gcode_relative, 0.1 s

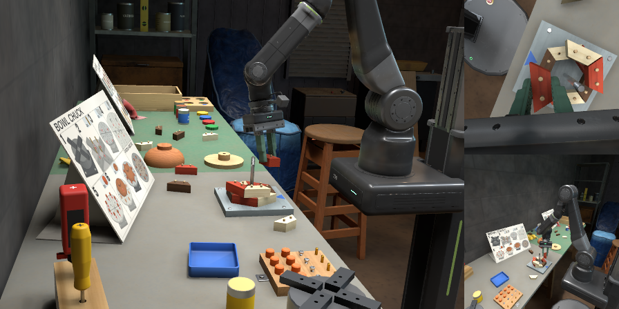R 395 -25 126, -13 23 -96, 88 48 0, 25. Base. Camera 790 1278 527, -21 -94 -28, -98 21 5

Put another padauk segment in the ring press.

G91 G1 X-0.1 Y-1.2 Z-4.5 A0.0 B-0.1 C0.3 S0.0
